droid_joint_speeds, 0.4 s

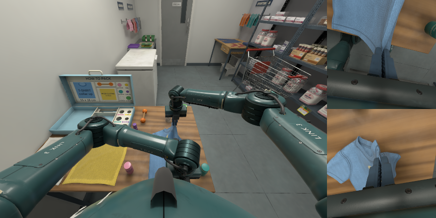R joints 81 14 -99 67 -95 77 53, 536 -65 115, -1 -2 -100, 2 -100 2, 3. L joints 64 3 -95 112 -116 94 110, 250 -62 117, 1 1 -100, 2 -100 -1, 3. Torso joints 473. Base. Head 0 42. Camera 113 0 608, 74 0 -67, 0 -100 0

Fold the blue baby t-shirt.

[0.22, 0.11, 0.08, 0.18, 0.07, 0.21, 0.08, 0.99, 0.17, -0.05, 0.28, 0.11, 0.25, 0.17, 0.06, 0.99, 0.000, 0.000, 0.000, 0.000, 0.00, 0.00]
